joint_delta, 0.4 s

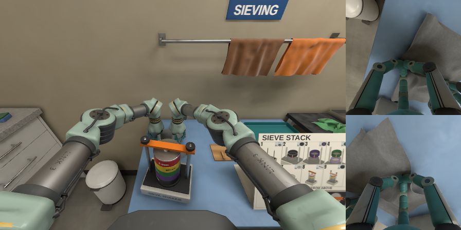R joints 87 -5 -118 34 -94 86 -16, 637 -26 812, 0 -2 -100, -88 -47 1, 1, tips 0 -9 143, 7 2 142, -8 5 143. L joints 87 7 -111 45 -103 86 -20, 643 99 812, 1 1 -100, 85 -53 0, 0, tips 0 7 143, 5 -3 142, -6 -3 143. Torso joints 334. Base. Head 0 36. Camera 113 0 1385, 81 0 -59, 0 -100 0

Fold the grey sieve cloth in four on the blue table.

R514514506531503500512499t500507497i489496494m512494494 L510504502506506512499500t500492496i490506494m512507492 B500500500 E500499
